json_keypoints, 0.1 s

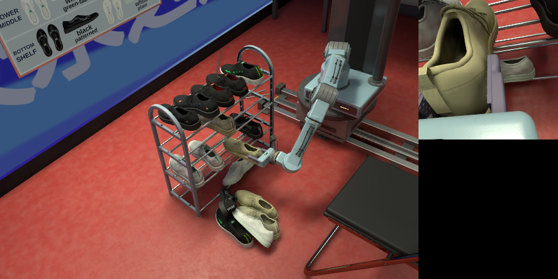R 661 -65 275, -2 -99 -15, -100 2 0, 56. Base. Camera 1738 748 1593, -51 -54 -67, -66 75 -10
{"arm": {"points": [663.5, 54.1, 292.8, 699.0, -65.4, 275.1, 623.0, -63.8, 274.8]}, "base": [0.0, 0.0, 0.000]}

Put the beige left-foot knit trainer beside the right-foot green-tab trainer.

{"arm": {"points": [661.1, 7.2, 289.9, 692.8, -112.2, 273.1, 624.9, -110.8, 272.7]}}
